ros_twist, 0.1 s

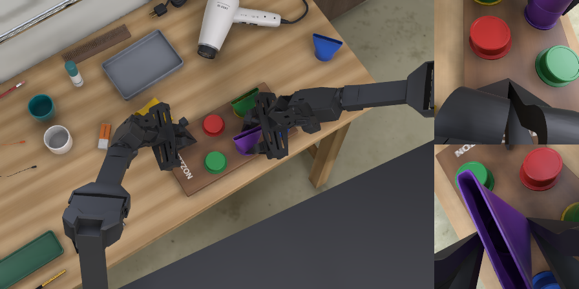R 360 11 38, 13 49 -86, 97 -26 0, 48. L 419 129 26, -12 -57 -81, -97 23 -2, 0. Camera -127 276 1596, 31 -12 -94, -43 -90 -3

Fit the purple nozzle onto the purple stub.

right_twist: {linear: {x: 0.000, y: 0.000, z: -0.003}, angular: {x: 0.00, y: -0.03, z: -0.06}}
right_gripper: {position: 0.038}
left_twist: {linear: {x: 0.000, y: 0.000, z: 0.000}, angular: {x: 0.00, y: 0.00, z: 0.00}}
left_gripper: {position: 0.000}
